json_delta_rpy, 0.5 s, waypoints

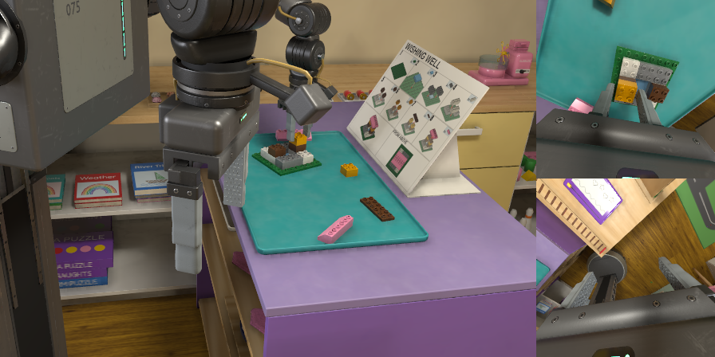R 451 -368 1150, 0 0 -100, 0 -100 0, 110. L 338 583 853, 0 0 -100, -64 -77 0, 40. Base. Camera 610 -820 1437, -21 87 -45, 96 26 5

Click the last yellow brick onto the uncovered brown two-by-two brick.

{"right": {"position": {"x": 0.0, "y": -0.1, "z": -0.2}}, "left": {"position": {"x": 51.6, "y": -14.2, "z": 28.7}, "rotation": {"roll": 0.0, "pitch": 0.3, "yaw": -4.6}, "grip": 0.41}}
